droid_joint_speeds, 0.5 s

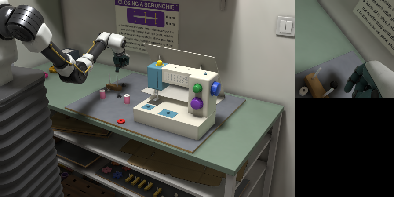R joints 36 4 73 16 -72 -13, 628 -219 934, 0 7 -100, 97 23 2, 6, tips 17 31 106, 18 61 107, 6 44 74, -10 40 65, -21 39 59. Torso joints 431. Base. Camera -921 -988 1570, 84 33 -42, 35 -94 -2

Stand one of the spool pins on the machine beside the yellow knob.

[0.10, -0.23, -0.32, -0.07, 0.22, -0.36, 0.91, 0.000, 0.000, 0.000, 0.001, 0.001, 0.002, 0.000, 0.000, 0.000, 0.000, 0.000, 0.000, 0.000, 0.000, 0.000, 0.000, 0.000, 0.000, 0.000]
